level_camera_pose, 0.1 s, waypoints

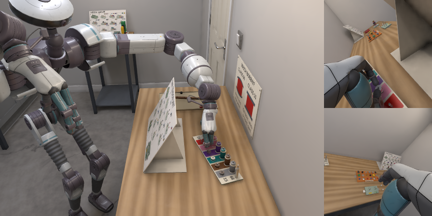R -295 374 576, 0 100 0, 77 0 -64, 119, tips 21 -14 152, 30 130 154, 6 130 155. L 180 811 952, 0 100 -6, 2 6 100, 3, tips 24 -41 133, 27 -74 135, 9 -55 83. Base. Camera 1643, -2 53 85, 100 4 0
R426594394500600500577500436119t500500500i500500500m500500500 L545703488500600494502506600003t500500500i500500500m500500500 B500500500

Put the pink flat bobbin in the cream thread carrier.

L545705488500600494502506600001t500497499i501502499
